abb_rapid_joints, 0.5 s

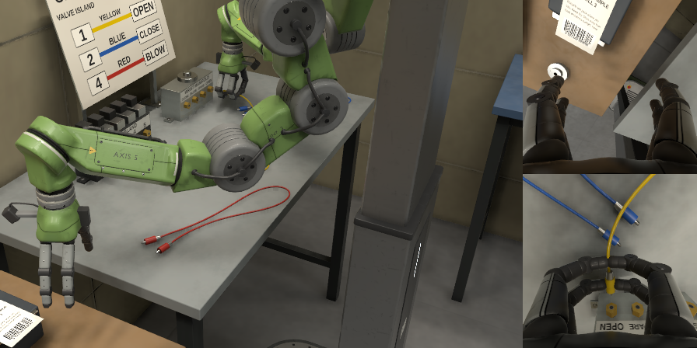R joints 31 19 27 49 140 117 20, 516 -465 34, 0 0 -100, 1 100 0, 0, tips 18 -7 129, 18 3 129, -18 12 129, -18 -12 129. L joints 45 -22 66 66 55 -141 127, 350 464 106, 0 0 -100, 45 -89 0, 126, tips 18 74 147, 18 -74 147, -18 -74 147, -18 74 147. Torso joints 805. Base. Camera -302 1094 836, 35 -78 -52, -90 -43 3
T_ROB_R: MoveAbsJ [31.5,19.3,27.3,48.9,140.4,117.4,19.9], vmax, fine, tool0;
T_ROB_R: g_MoveTo 0.0;
T_ROB_R: Set_thumb [18.0,-6.8,129.0];
T_ROB_R: Set_index [18.4,3.5,128.8];
T_ROB_R: Set_middle [-18.4,11.9,128.7];
T_ROB_R: Set_ring [-18.4,-11.6,129.0];
T_ROB_L: MoveAbsJ [44.8,-22.3,66.3,65.6,54.8,-141.2,126.8], vmax, fine, tool0;
T_ROB_L: g_MoveTo 126.1;
T_ROB_L: Set_thumb [18.4,74.0,146.6];
T_ROB_L: Set_index [18.4,-74.1,146.5];
T_ROB_L: Set_middle [-18.4,-74.1,146.5];
T_ROB_L: Set_ring [-18.4,74.1,146.5];
Set_torso [805.0];
Set_base [0.0,0.0,0.0];

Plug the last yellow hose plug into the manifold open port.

T_ROB_R: MoveAbsJ [29.7,28.3,21.2,42.6,143.0,112.4,24.8], vmax, fine, tool0;
T_ROB_R: Set_thumb [18.2,3.4,122.3];
T_ROB_R: Set_index [18.4,-13.6,116.4];
T_ROB_R: Set_middle [-18.4,-6.5,117.3];
T_ROB_R: Set_ring [-18.4,6.6,117.3];
T_ROB_L: MoveAbsJ [44.8,-22.4,66.3,65.6,54.8,-141.2,126.8], vmax, fine, tool0;
Set_base [0.1,0.0,0.0];
